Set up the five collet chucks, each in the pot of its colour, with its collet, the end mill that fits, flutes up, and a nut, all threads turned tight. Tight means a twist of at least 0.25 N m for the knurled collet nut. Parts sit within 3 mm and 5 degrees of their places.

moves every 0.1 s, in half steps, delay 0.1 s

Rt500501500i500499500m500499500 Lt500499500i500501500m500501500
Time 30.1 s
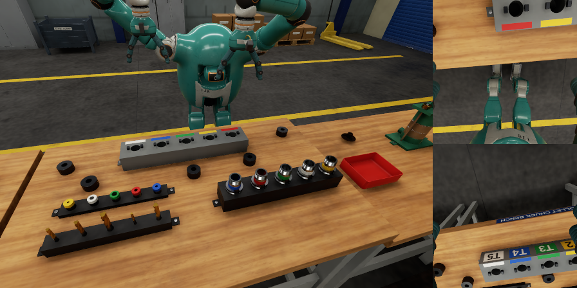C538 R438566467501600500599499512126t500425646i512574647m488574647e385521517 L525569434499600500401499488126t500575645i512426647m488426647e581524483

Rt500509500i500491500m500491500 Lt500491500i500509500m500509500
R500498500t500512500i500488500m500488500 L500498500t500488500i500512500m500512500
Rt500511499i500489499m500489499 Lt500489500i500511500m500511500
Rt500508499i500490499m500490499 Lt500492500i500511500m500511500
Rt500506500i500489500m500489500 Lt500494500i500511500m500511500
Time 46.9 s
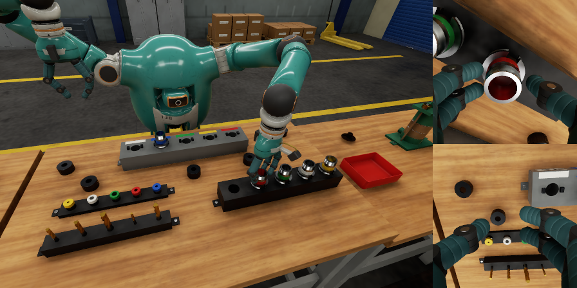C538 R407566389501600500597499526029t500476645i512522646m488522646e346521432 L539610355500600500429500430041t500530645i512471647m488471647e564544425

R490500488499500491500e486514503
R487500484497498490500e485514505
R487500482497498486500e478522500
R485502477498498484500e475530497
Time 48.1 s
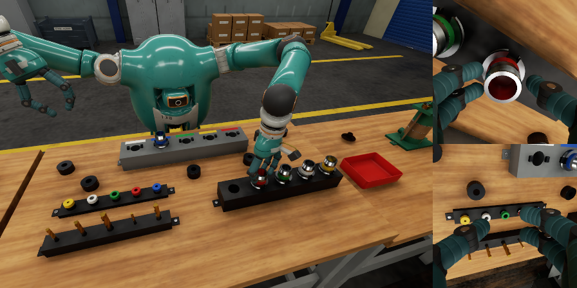C538 R403571371540592497585464539029t500476645i512522646m488522646e332548423 L539610355500600500429500430041t500530645i512471647m488471647e564544425

R542528458494478481500e507552447
R555526461494474483500e519544439
R567528464493472485500e529536436
R576528469492470488500e538530433
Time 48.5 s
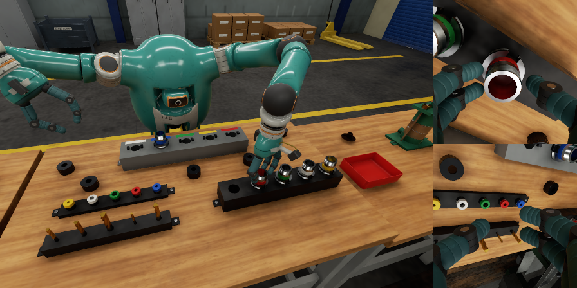C538 R411576364552586501572456553029t500476645i512522646m488522646e335556413 L539610355500600500429499430041t500530645i512471647m488471647e564544425

R585524474490468492500e545520434 Le499500502
R584524481491466496500e553508435
R579528485492466505500e561502436 L500500500499500502500
R574528490491466512500e565490441
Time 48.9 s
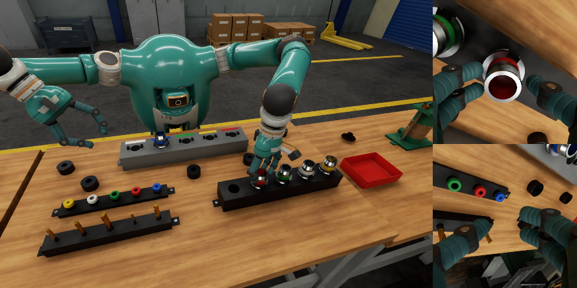C538 R432583358554583511552456574029t500476645i512522646m488522646e349561394 L539610355500600500429499430041t500530645i512471647m488471647e564545425

R570524495491466514500e569480447
R565518497488466515500e571474454
R558520499487466518500e567470464
R554514499486468520500e569460471
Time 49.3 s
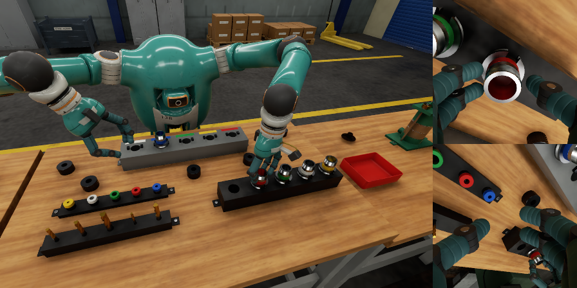C538 R445588357543589517536466587029t500476645i512522646m488522646e360557386 L539610355499600499429499430041t500530645i512471647m488471647e564545425

R548510499485472522500e568460474
R539506498483474521500e564460484 Le500502500
R533504498484476520500e559458491
R526500495484480520500e553458497
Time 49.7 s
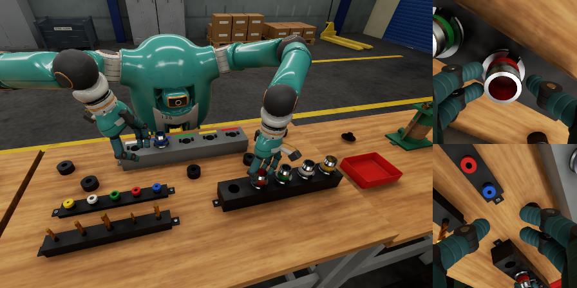C538 R456591356522597513517483597029t500476645i512522646m488522646e379546380 L539610355499600500429499430041t500530645i512471647m488471647e564545425

R521498495486482520500e549462500
R517496494487484517500e546462503
R513492494488488515500e536466505
R507494494491490514500e530474505
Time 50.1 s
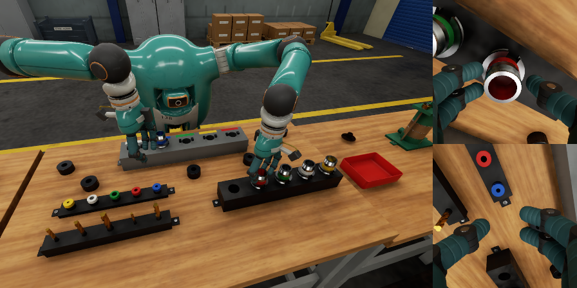C538 R460590355509599506507493600029t500476645i512522646m488522646e387540381 L539610355499600499429499430041t500530645i512471647m488471647e564545425

R504496495492492510500
R503498497493496506500
R503498499497498503500
hold
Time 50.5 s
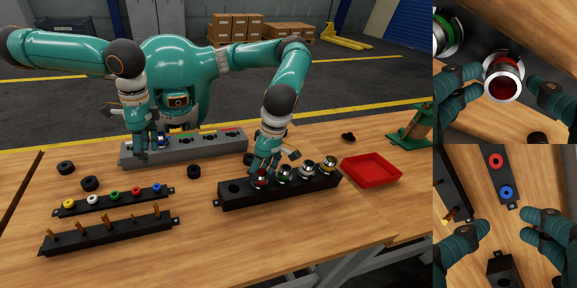C538 R461589354501600500502500600029t500476645i512522646m488522646e392536382 L539610355499600499429499430041t500530645i512471647m488471647e564545425

hold
R500532500500492500500
R500566500500486500500
R500582500503490499500
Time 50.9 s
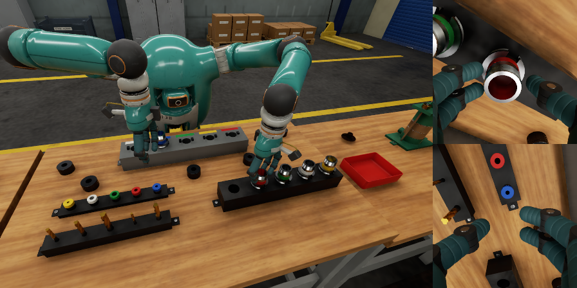C538 R461594354500600499497501600029t500476645i512522646m488522646e392539380 L539610355499600499429499430041t500530645i512471647m488471647e564545425

R500578500e495524492
R500578500e499524491
R500570500
R499546502
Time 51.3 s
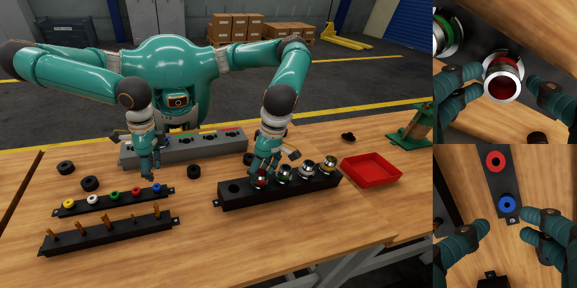C538 R461612354500600500494500600029t500476645i512522646m488522646e391545378 L539610355499600499429499430041t500530645i512471647m488471647e564544425

hold
R500500500
hold
R500502500
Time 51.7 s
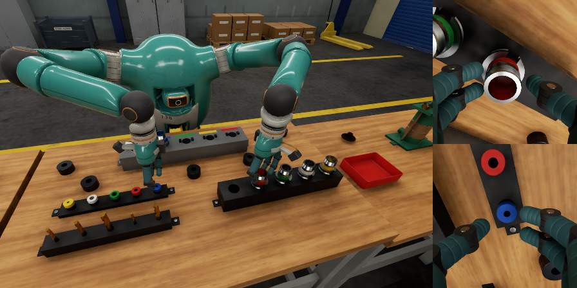C538 R461615354500600500494500600029t500476645i512522646m488522646e391546378 L539610355499600499429499430041t500530645i512471647m488471647e564545425

R502518501498500499500
R504536501
R502540501
R500534500
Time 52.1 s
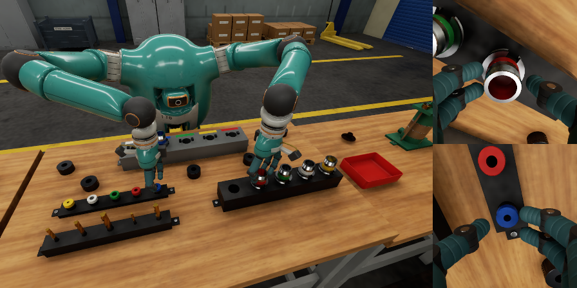C538 R462621354501600499495501600029t500476645i512522646m488522646e391548377 L539610355499600499429499430041t500530645i512471647m488471647e564545425

R500518500
R500506500
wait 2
Rt500505500i500495500m500495500
hold
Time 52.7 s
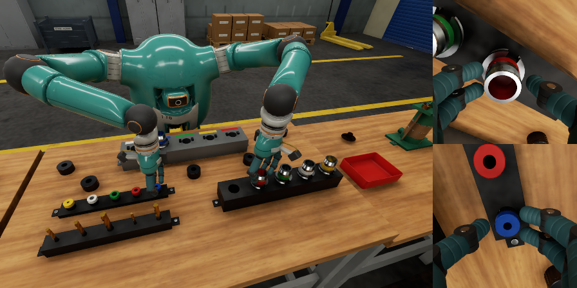C538 R462624354501600499494501600029t500476645i512522646m488522646e392550376 L539610355499600499429499430041t500530645i512471647m488471647e564545425

Rt500505500i500495500m500495500
Rt500505500i500495500m500495500
Rt500505500i500498500m500495500
Rt500503499i500498499m500498499
